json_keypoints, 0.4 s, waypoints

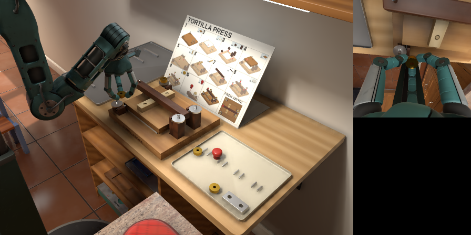R 353 -4 125, 1 -1 -100, -47 -89 1, 24, tips 0 -20 152, 18 10 152, -18 10 152. Base. Camera -172 -780 723, 57 55 -61, 69 -72 -1
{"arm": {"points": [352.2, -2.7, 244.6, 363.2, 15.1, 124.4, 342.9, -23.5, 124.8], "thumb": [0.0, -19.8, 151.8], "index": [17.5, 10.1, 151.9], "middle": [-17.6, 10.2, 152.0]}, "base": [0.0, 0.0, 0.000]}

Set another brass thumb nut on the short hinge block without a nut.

{"arm": {"points": [331.1, 26.0, 229.6, 335.1, 40.4, 109.7, 327.7, 12.6, 109.6], "thumb": [0.0, -11.7, 148.5], "index": [6.4, 4.1, 146.9], "middle": [-6.7, 2.2, 146.8]}}
